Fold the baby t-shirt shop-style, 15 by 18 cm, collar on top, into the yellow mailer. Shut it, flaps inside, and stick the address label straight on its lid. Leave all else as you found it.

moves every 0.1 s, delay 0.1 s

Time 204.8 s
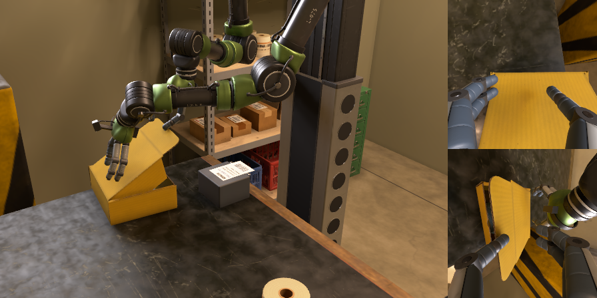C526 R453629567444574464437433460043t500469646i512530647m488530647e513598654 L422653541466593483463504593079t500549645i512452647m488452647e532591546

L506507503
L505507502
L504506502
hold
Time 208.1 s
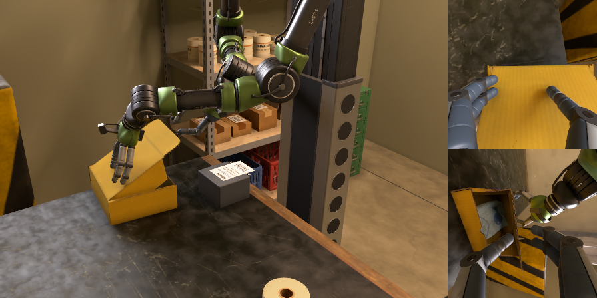C526 R467633570415531456472405486027t500477645i512522647m488522647e505592677 L424657542467593483463504593080t500549645i512452647m488452647e534592546

R493505495t500502500i500497500m500497500
R491507495t500505499i500496499m500496499
R490507495499500501500t500501500i500499500m500499500
R490508495499500502500t500504499i500497499m500497499
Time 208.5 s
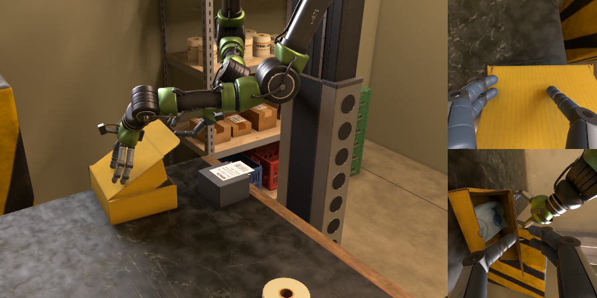C526 R464635568415530456473405487019t500482645i512518646m488518646e506592676 L424657542466593483463504593080t500549645i512452647m488452646e535592546

R491507495t500500501i500499501m500499501 Lm500501501
R493506496t500503499i500497499m500497499
R495503497t500499500i500501500m500501500
R498502498t500499500i500500501m500500501
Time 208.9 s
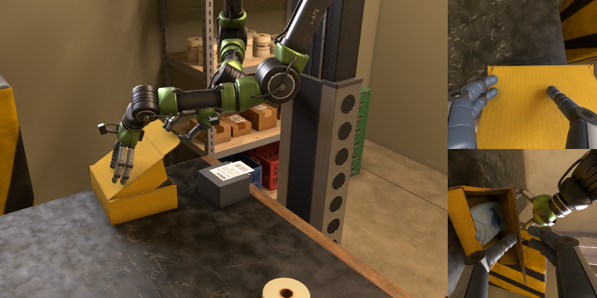C526 R461638566415528456475404488015t500484645i512516646m488516646e508593674 L424657542466593483463504593080t500549645i512452646m488452647e535592546

Rt500498501i500501501m500501501
hold
hold
Rt500504500i500495500m500495500
Rt500505500
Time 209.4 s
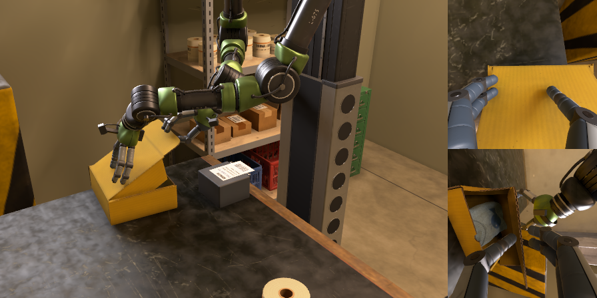C526 R461638566415528456475404488018t500482645i512517647m488517647e509593674 L424657542466593483463504593080t500549645i512452646m488452647e535592546

Rt500505500i500494500m500494500
Rt500505500i500494500m500494500
Rt500505500i500494500m500494500
Rt500505500i500494500m500494500
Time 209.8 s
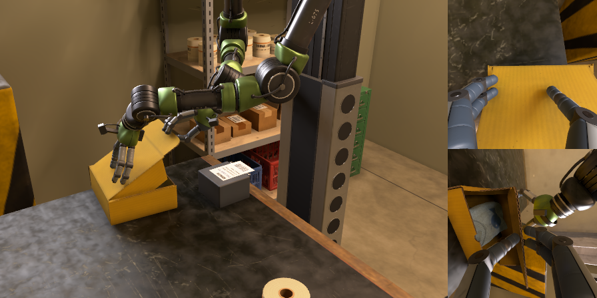C526 R461638566415528456475404488005t500488646i512510647m488510647e509593674 L424657542467593483463504593080t500549645i512452646m488452647e535592546

Rt500501499i500498499m500498499
Rt500506497i500496498m500496498
Rt500511494i500492495m500492495
Rt500515492i500489494m500489494
Rt500514493i500490495m500490495
hold
